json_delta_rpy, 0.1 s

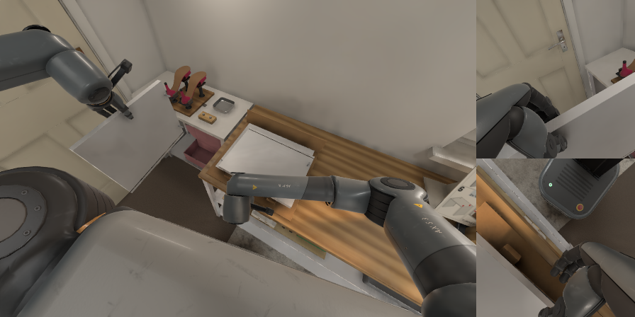R 371 56 843, 90 -3 -44, -43 9 -90, 49, tips 16 14 124, 27 79 125, 6 80 125, -16 80 121. L 400 499 1100, 25 -4 -97, -18 -98 0, 12, tips 17 -33 123, 25 -61 124, 6 -61 125, -14 -60 119. Base. Head 18 57. Camera 118 24 1475, 52 17 -84, 31 -95 0

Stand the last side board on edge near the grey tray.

{"right": {"position": {"x": 3.5, "y": -0.7, "z": -5.8}}, "left": {"grip": 0.00}}
